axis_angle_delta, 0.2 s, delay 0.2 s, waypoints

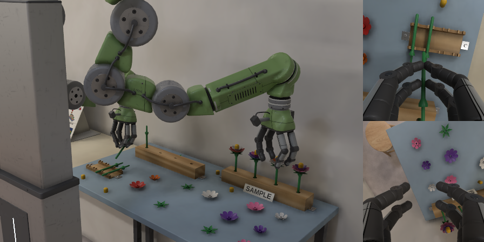R 359 -469 1014, 0 0 -100, 37 93 0, 43, tips 18 -30 147, 18 29 146, -18 29 146, -18 -29 146. L 420 216 880, -20 -1 -98, -6 100 0, 0, tips 18 7 146, 18 -6 146, -18 -10 146, -18 10 147. Base. Camera -666 -940 1453, 75 59 -29, 62 -78 1

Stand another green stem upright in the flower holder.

right position: 0.0 0.0 0.0; rotation: 0.55 -0.48 0.68 0.5; gripper: 4.3; thumb: 0.0 0.0 0.0; index: 0.0 0.0 -0.1; middle: 0.0 0.0 -0.1; ring: 0.0 -0.1 -0.1
left position: 3.9 -2.8 1.3; rotation: 0.09 -0.97 0.22 16.7; gripper: 0.0; thumb: 0.0 -0.3 -0.1; index: 0.0 0.4 -0.2; middle: 0.0 0.6 -0.2; ring: 0.0 -0.5 -0.2
base: 0.0 0.0 0.0
